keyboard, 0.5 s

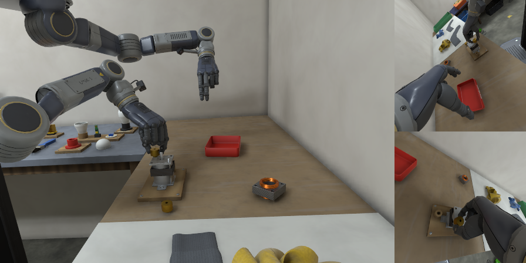R -133 227 675, 1 100 1, 90 0 -43, 11, tips 16 29 124, 16 67 125, 6 43 74, -10 40 66, -21 39 59. L 19 119 955, 0 100 0, 3 0 100, 96, tips 15 12 123, 24 -105 124, 6 -106 125, -10 -40 66, -21 -39 60. Base. Camera 326, -2 26 97, 100 6 0

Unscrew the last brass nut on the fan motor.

R> s1 e2 x11 thumb 1 18 -6 index 2 -18 -6 middle 0 0 -3 ring 0 0 -3 little 0 -1 -2 L> s1
